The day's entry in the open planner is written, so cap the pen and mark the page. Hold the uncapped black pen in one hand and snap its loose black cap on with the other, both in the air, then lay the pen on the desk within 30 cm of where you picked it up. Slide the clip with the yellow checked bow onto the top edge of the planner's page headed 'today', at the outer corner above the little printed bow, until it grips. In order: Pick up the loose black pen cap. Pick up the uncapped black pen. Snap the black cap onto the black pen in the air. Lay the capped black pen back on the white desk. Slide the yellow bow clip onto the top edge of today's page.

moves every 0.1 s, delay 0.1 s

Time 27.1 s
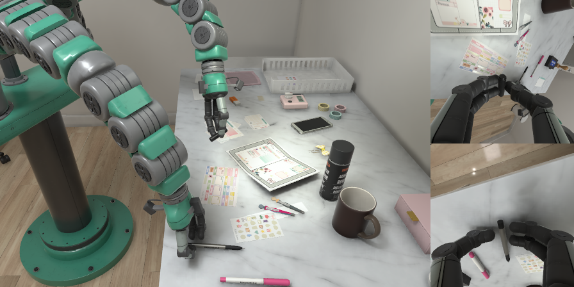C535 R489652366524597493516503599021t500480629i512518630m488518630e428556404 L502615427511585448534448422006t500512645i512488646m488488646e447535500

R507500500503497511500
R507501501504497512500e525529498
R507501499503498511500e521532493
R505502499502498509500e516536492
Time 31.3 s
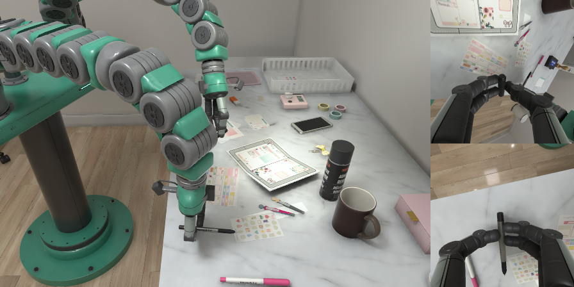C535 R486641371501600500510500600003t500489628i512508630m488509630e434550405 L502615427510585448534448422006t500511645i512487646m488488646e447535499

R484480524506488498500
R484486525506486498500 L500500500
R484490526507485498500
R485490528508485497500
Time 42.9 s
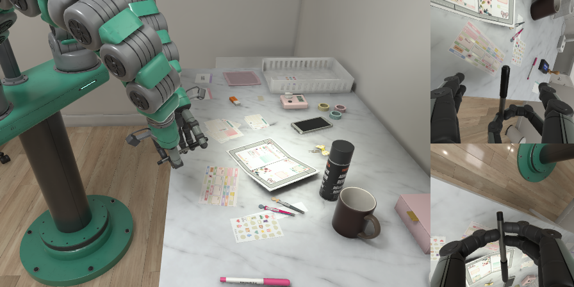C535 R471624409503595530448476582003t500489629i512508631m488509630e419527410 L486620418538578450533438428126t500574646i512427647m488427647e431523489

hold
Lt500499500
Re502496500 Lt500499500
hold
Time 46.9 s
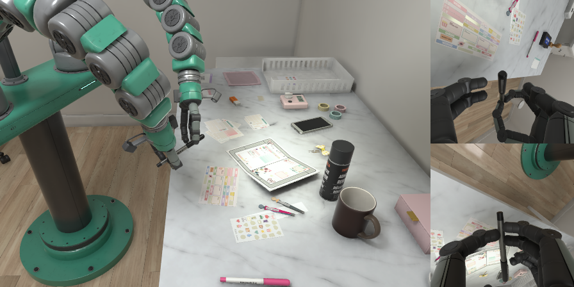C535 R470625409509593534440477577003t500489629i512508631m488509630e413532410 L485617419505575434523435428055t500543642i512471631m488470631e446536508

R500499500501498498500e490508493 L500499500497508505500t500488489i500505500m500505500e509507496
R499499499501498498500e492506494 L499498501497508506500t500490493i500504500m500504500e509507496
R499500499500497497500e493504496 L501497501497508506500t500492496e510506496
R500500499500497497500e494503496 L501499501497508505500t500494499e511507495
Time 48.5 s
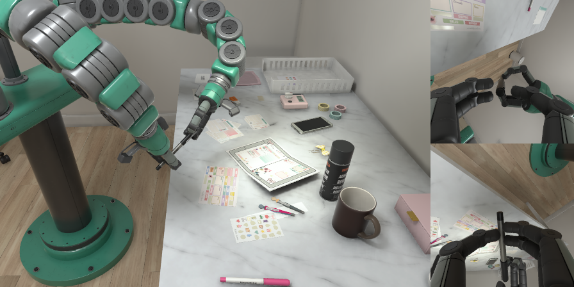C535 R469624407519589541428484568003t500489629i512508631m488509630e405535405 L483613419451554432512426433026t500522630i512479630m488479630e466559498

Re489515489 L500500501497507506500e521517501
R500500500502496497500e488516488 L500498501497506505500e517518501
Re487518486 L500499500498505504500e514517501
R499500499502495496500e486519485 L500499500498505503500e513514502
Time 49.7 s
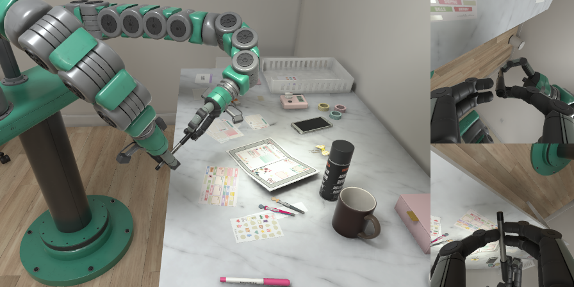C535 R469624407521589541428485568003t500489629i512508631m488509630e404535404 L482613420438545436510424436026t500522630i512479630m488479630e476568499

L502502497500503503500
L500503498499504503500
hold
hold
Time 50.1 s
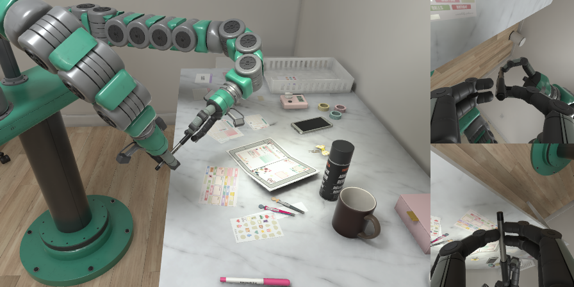C535 R469624407521589541428485568003t500489629i512508631m488509630e404535404 L483613419434543439510424436026t500522630i512479630m488479630e479576499

L500500500
R500500500
Lt500498500
Lt500494500i500505500m500505500
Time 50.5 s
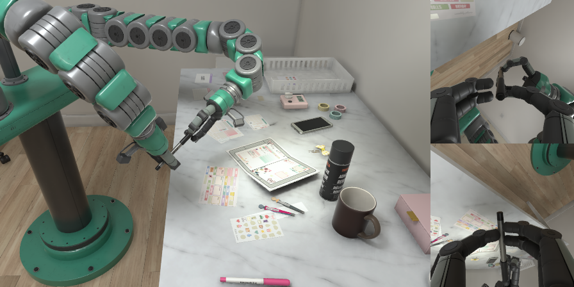C535 R469624407521589541428485568003t500489629i512508631m488509630e404535404 L483613419434543438510424436025t500522630i512479630m488479630e479576499

hold
Li500505500m500505500
Lt500497500i500505500m500505500
Li500505500m500505500
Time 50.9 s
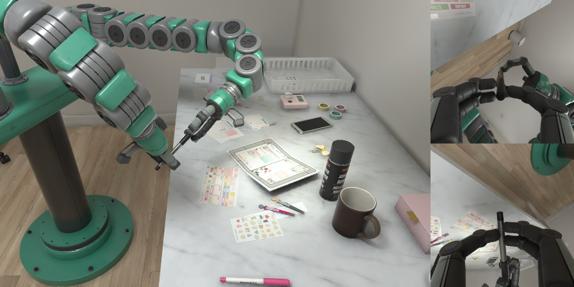C535 R469624407521589541428485568003t500489629i512508631m488509630e404535404 L483613419434543438510424436014t500516630i512484630m488484631e479576499

Lt500497500i500505500m500505500
Rt500516490i500484488 Lt500497500i500505500m500505500
Lt500496500i500505500m500505500
Lt500496499i500505500m500505500
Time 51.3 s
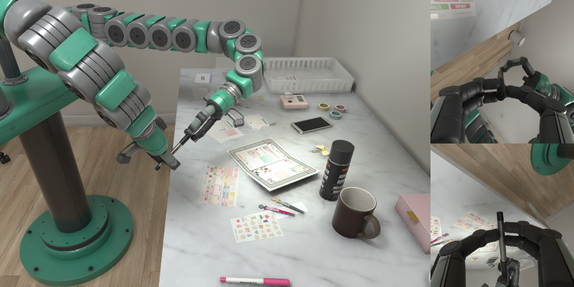C535 R469624407521589541428485568003t500489629i512508631m488509630e404535404 L483613419434543438510424436006t500513630i512490631m488490631e479576499

Lt500501499i500505500m500505500
Lt500498498i500502499m500502499
Lt500493495i500504496m500505496
Lt500488492i500507494m500507494
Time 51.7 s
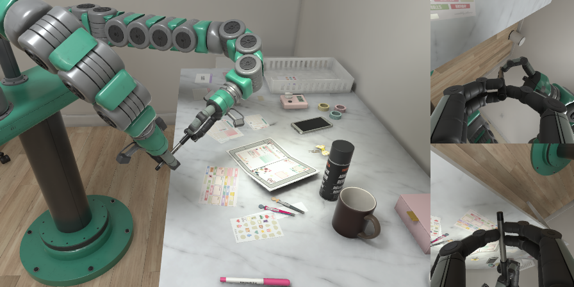C535 R469624407521589541428485568003t500489629i512508631m488509630e404535404 L483613419434543438510424436003t500513630i512493631m488493631e479576499

hold
Lt500489494i500508496m500509495
Li500507497
hold
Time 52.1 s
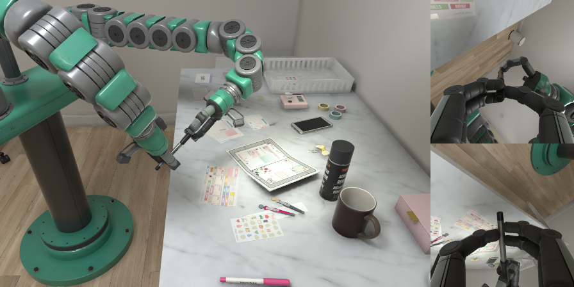C535 R469624407521589541428485568003t500489629i512508631m488509630e404535404 L483613419434543438510424436000t500510628i512494628m488492630e479576499

hold
hold
L499501498e500494500
L497503496e500491499
L495503496e499491498
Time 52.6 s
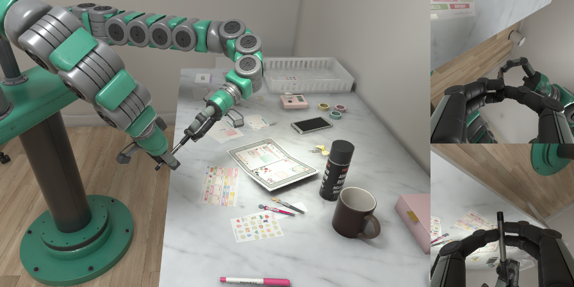C535 R469624407521589541428485568003t500489629i512508631m488509630e404535404 L483614419434543438510424436000t500510628i512495629m488492630e479575499

L493503495e498491497
L493503494e499492497
L493503493t500491495i500503499e498493497
L494503494
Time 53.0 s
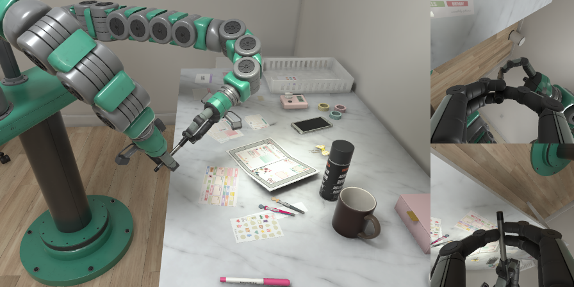C535 R468625407521589541429485568003t500489629i512508631m488509631e403535404 L481615417434543438510424436000t500509627i512497627m488492629e480571499

hold
hold
L493504494
L491505493
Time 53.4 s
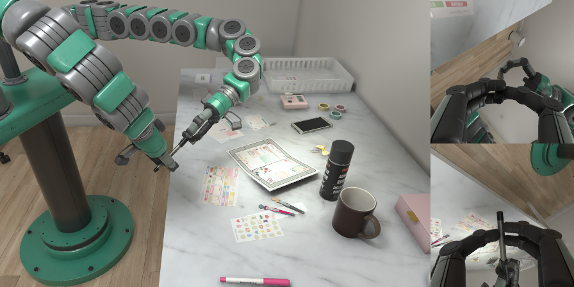C535 R468625406521589541429485568003t500489629i512508631m488509631e403535404 L481615417434543438510424436000t500509627i512497627m488493628e480571499

hold
Li500501501
hold
hold
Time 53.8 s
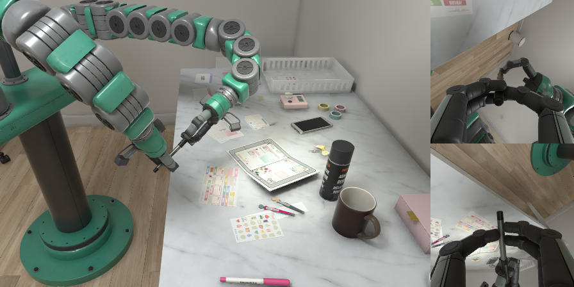C535 R468625407521589541429485568003t500489629i512508631m488509631e403535404 L480615416434543438510424436000t500507626i512498627m488495627e479571498

L496502498t500492496i500504499m500507498
L498500500
L500499501
L500499501
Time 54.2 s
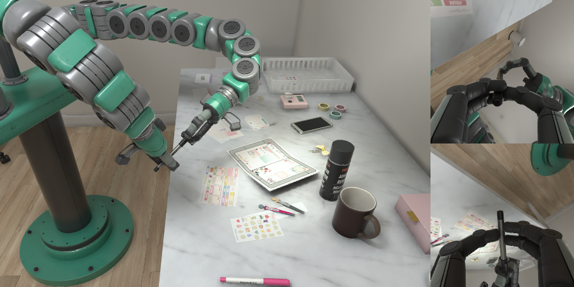C535 R469625407521589541428485568003t500489629i512509631m488509631e403535404 L481615417434543438510424436000t500507627i512498627m488496628e480571499

Lt500491495i500505498m500508496
L499500500
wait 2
L499501499t500508506i500495505m500501500
Lt500518510i500489506
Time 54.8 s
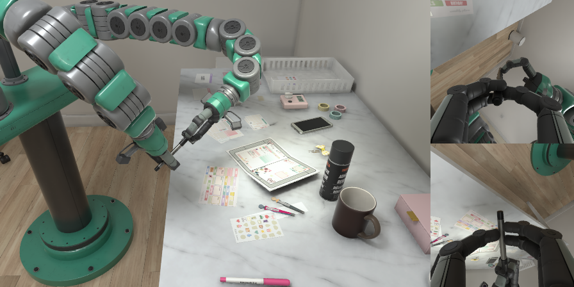C535 R469625407521589541428485568003t500489629i512509631m488509631e403535404 L481614417434543438510424436000t500507628i512498627m488496629e480571499

Lt500519510i500489506
Lt500519508i500489506
Lt500516504i500489506
Lt500514501i500488505m500499500
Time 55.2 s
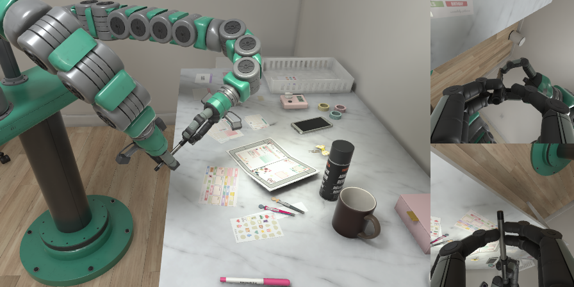C535 R469624407521589541428485568003t500489629i512509631m488509631e403535404 L481615417434543438510424436018t500528639i512488633m488497628e480571499

Li500488505
Lt500503499i500487504
Li500487503
Lt500499499i500488502
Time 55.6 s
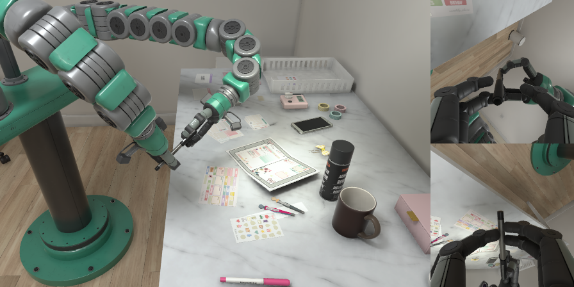C535 R469624407521589541428485568003t500489630i512509631m488509631e404535404 L481615417434543438510424436036t500538639i512474639m488496628e480571499

Lt500498499i500493502
Lt500498498
Ri500483487 Lt500497495i500497496m500485502
L500501501t500491492i500504490m500484502
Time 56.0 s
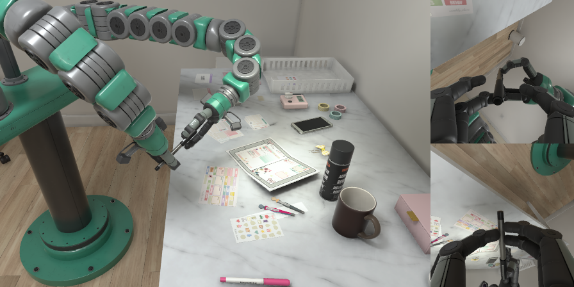C535 R469624407521589541428485568003t500489630i512509631m488509631e404535404 L481615417434543438510424436038t500536638i512465641m488496628e480571499

L499502502t500487493i500508490m500486502
L498502503i500509494
Lt500493498i500509498
L500501502i500506500
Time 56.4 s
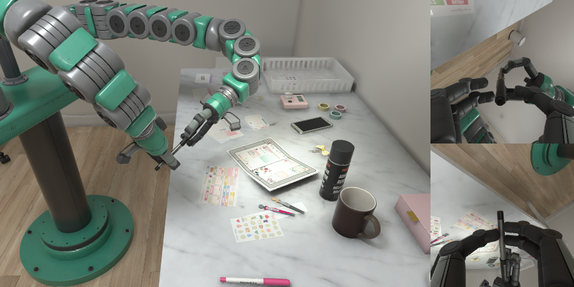C535 R469624407521589541428485568003t500489630i512509631m488509631e404535404 L480615418434543438511424436030t500524630i512473631m488481631e479570499

Li500505500
R501500500500503501500 L502501498501498497500t500500499i500501499m500502499
R501499499499507502500 L505501495501495493500t500501500i500502500m500499500
R501499498499510504500e498491496 L507501493500493489500t500498499i500503499m500502499
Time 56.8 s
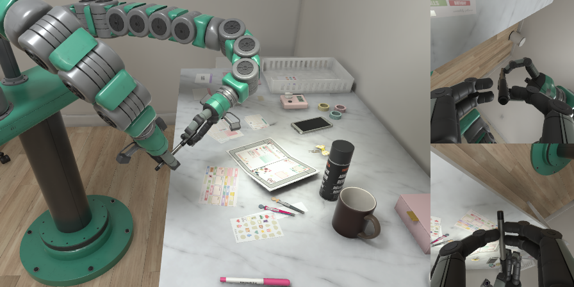C535 R469624407521589540431484570003t500489630i512509631m488509631e403534404 L481616417437545437510424436025t500522629i512478630m488481630e478566499

R501500496499512505500 L508502491500492487500t500500501i500501500m500499500
R501500495498514505500 L509503490500492486500
R501499498498514504500 L509502490500491485500
R501500498498514505500 L507504490499490486500
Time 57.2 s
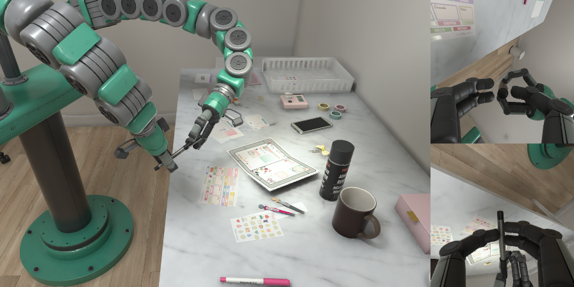C535 R470624406521591534446482582003t500489630i512509631m488509631e403531404 L485617413454555431502422437025t500522629i512480630m488480630e472553499

R502500496498514505500 L507502490498490486500
R502500496498514505500 L507503490498490486500
R501500497498513505500 L506502489498490486500
R501500498498513505500 L506501489497490486500
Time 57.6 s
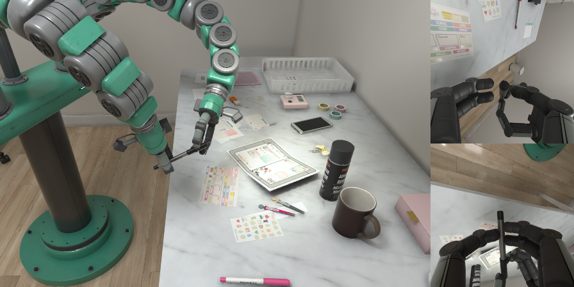C535 R470624404521594527466481592003t500489630i512509631m488509631e404528406 L489618408476560424495421439025t500522630i512480630m488480630e464544498

R501500498498514505500 L505503489496490487500
R501500498498514505500 L504501488495489487500
R502500497499513504500t500515490i500483486 L503502489496489488500
R502500498499510503500 L501503491497491490500
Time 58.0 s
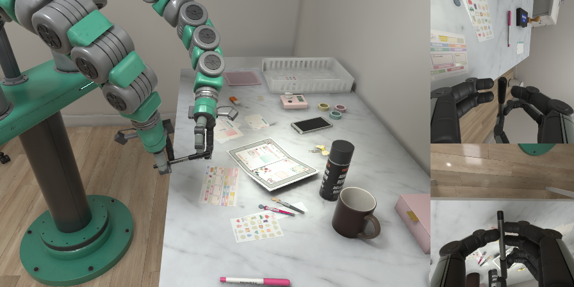C535 R471624403519596520488482598003t500489630i512509631m488509631e406527408 L492619404499557418489418443025t500522630i512480630m488480630e456542497

R501500499499507503500 L501502493497494493500
R500500500499504502500 L500500496498496496500e495500498
hold
hold
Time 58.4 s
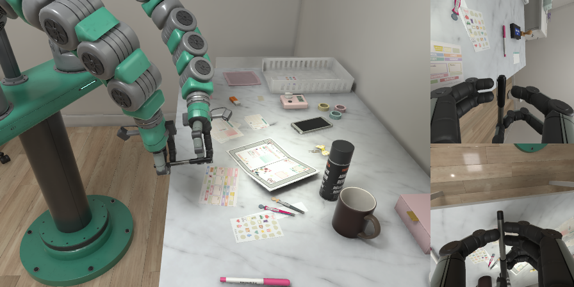C535 R471624403517597517497483598003t500488630i512509631m488509631e407526409 L492620401510554417486418445025t500522630i512480630m488480630e453542496

L500500500
hold
hold
L500502499
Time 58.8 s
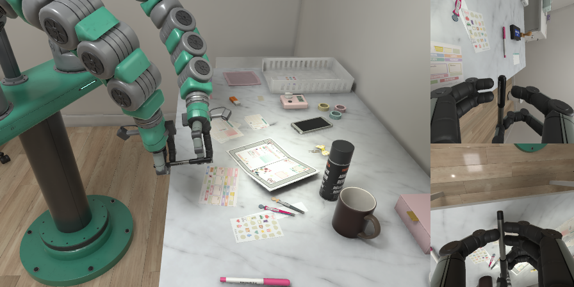C535 R471624403517597517497483598003t500488630i512509631m488509631e407526409 L492620401511554417486418445025t500522630i512480630m488480630e453542496

L500503498
L500502499
hold
hold
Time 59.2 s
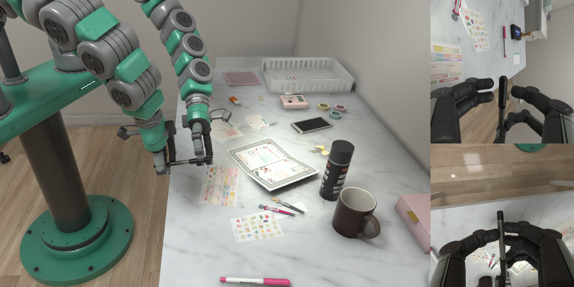C535 R471624403517597517497483598003t500488630i512509631m488509631e407526409 L492621401511554417486418445025t500522630i512480630m488480630e453543496

hold
Rt500518488i500481485m500482487 Lt500495500i500505500m500505500
Rt500519487i500481484m500482486
hold
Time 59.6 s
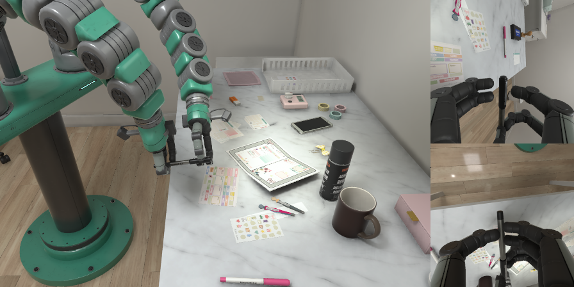C535 R471624403517597517497483598003t500488630i512509631m488509631e407526409 L492621401511554417486418445024t500521630i512480630m488481630e453543496

Lt500497500i500505500m500505500
Lt500497500i500505500m500505500
Lt500497500
Lt500496500i500505500m500505500
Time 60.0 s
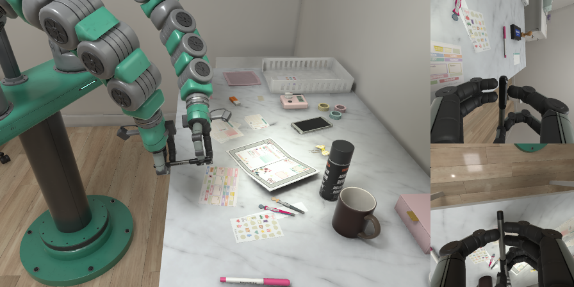C535 R471624403517597517497483598003t500488630i512509631m488509631e407526409 L492621401511554417486418445011t500516630i512487630m488487630e453543496

Lt500500499i500501500m500501500
Lt500492494i500506496m500506496
Lt500485489i500512492m500512492
Lt500480485i500517489m500517489
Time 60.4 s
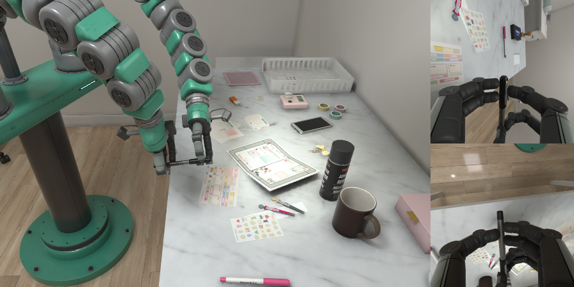C535 R471624403517597517497483598003t500488630i512508631m488509631e407526409 L492621401511554417486418445008t500514628i512489630m488489630e453543496

Lt500482488
Lt500481487i500517490m500517490
hold
hold
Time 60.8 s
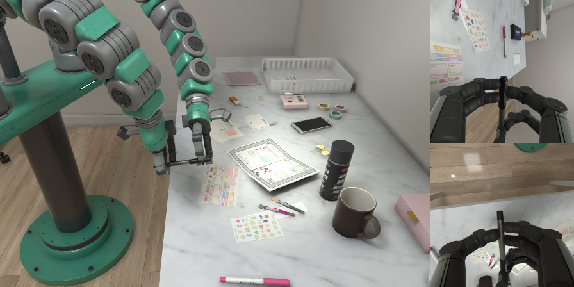C535 R471624403517597517497483598003t500488630i512508630m488508631e407526409 L492621401510554417486418445005t500513628i512490630m488490630e453543496

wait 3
L497501500
L494501500
L492502499
R502499499 L491502499
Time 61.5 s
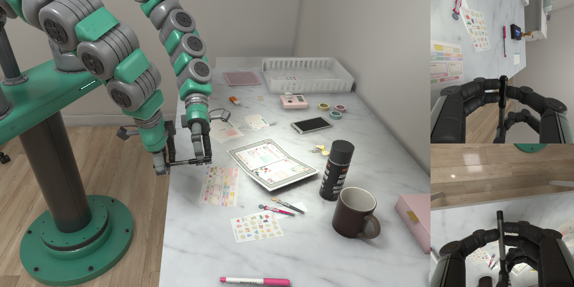C535 R471624403517597518497483598003t500488630i512508630m488508630e407526409 L491621401511554417486418445005t500513628i512490630m488490630e453543496

L489502499
L488502499
hold
L494502499501501500500
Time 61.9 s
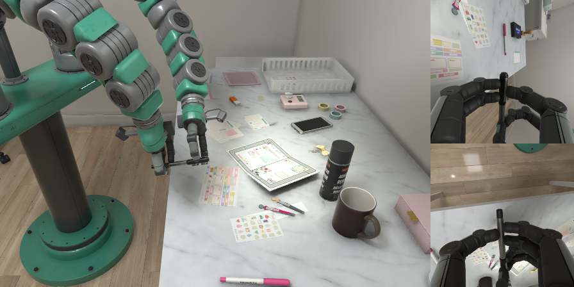C535 R470625403517597518497483598003t500488630i512508630m488508630e406526409 L489621401511554416486418445005t500513629i512490630m488490630e452542497

hold
Lm500518488
hold
L494502499
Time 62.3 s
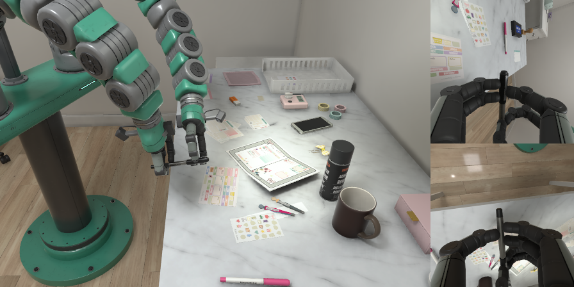C535 R470625403517597518497483598003t500488630i512508630m488508630e406526409 L488621401510555417486418445005t500513629i512490630m488490630e452542497

L492502499
hold
L494502499
hold
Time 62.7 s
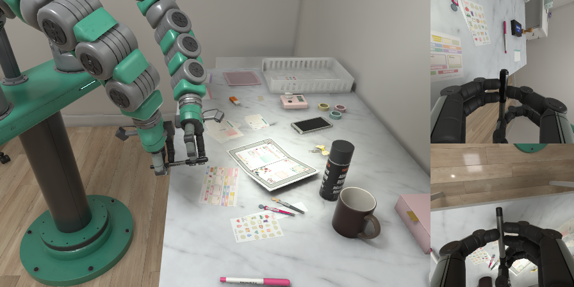C535 R470625403517597518497483598003t500488630i512508630m488508630e406526409 L487622401510554417486418445005t500513629i512490630m488490630e451542497

hold
L493502499
Rt500520486i500481486m500482488 L491502499
Rt500521482i500483488m500483488
L493503499
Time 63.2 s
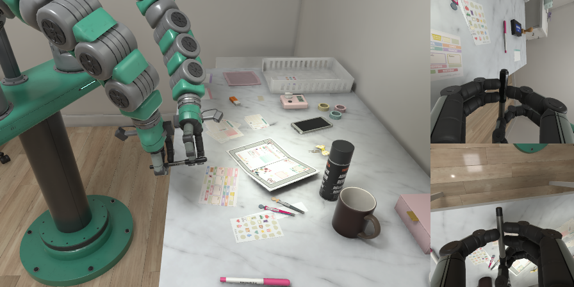C535 R470624403517597518497483598003t500488630i512508630m488508630e406526409 L486622401510554417486418445005t500513629i512490630m488490630e451542497

Lt500480485m500517489
hold
L496502499
L499501499
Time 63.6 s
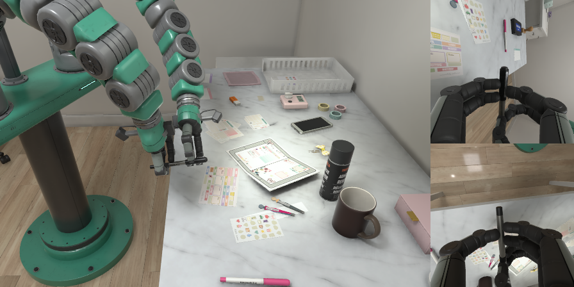C535 R470625403517597518497483598003t500488630i512508630m488509630e406526409 L486622401510554417486418445005t500513629i512490630m488490630e451542497

L503501499
R503499500 L506501500
L507500500
L505500500
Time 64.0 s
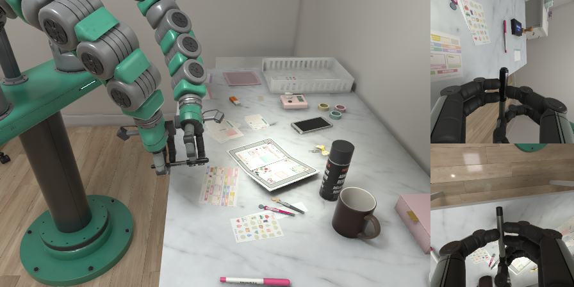C535 R471624403517597518497483598003t500488630i512508630m488508630e407526409 L488622401509555417486418444005t500513629i512490630m488490630e452542496

hold
hold
L500500500500500500500
hold
hold
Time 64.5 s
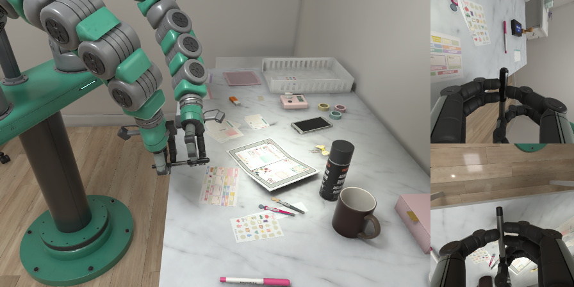C535 R471624403517597517497483598003t500488630i512508630m488508630e407526409 L488622401509555417486418445005t500513629i512490630m488490630e452542496

hold
L500500500
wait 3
Lt500486490i500512493m500512493
Lt500496497i500504498m500504498
Lt500501500i500499500m500499500
Lt500501500
Lt500502500i500498500m500498500
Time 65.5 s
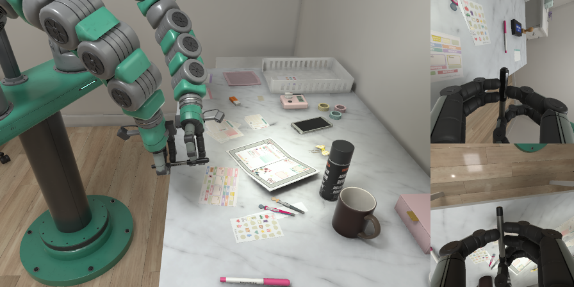C535 R471624402517597517497483598003t500488630i512508630m488508630e407526409 L488622401510555417486418444007t500514629i512489630m488490630e451542496

Lt500502500i500498500m500498500
Lt500506500i500493500m500493500
Lt500506500m500493500
Lt500504500m500495500
Lt500501500
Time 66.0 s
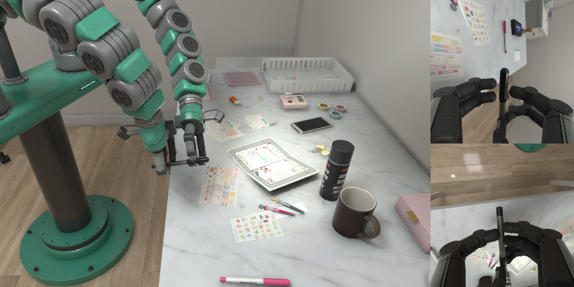C535 R471624403517597517497483598003t500489630i512508630m488509630e407526409 L488622401510555417486418444020t500520629i512483630m488483630e451542496

hold
Lt500499501
L500498502
L501493511
L503488519500500499500
L506488524502500497500
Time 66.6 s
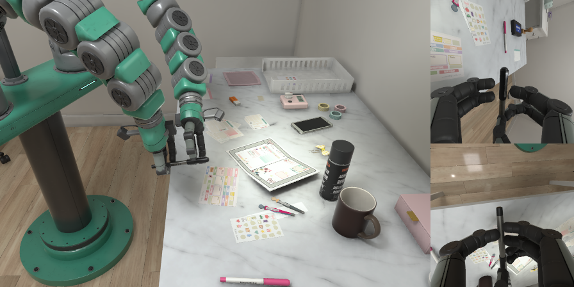C535 R471624403517597518497483598003t500489630i512508630m488509630e407526409 L488619404510554417486418445021t500520630i512481630m488482630e452539501

L510491524505501495500
L516495521508501491500
R501501498 L521500518511502488500
R507505488498502502500 L523502516512502487500
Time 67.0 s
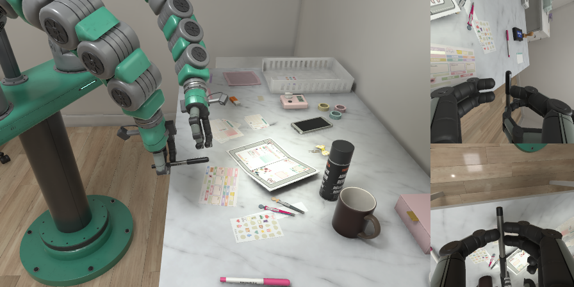C535 R471624403517597518497483598003t500489630i512508630m488509630e407526409 L492616413514559420479423439021t500520630i512481630m488482630e452534505

R513509477496503504500 L523503516512502487500
R517512469495503506500 L522503516511502488500
R519515464494504507500e538523501 L521502515510501489500
R521515462493504506500e538523495 L520502514510501489500
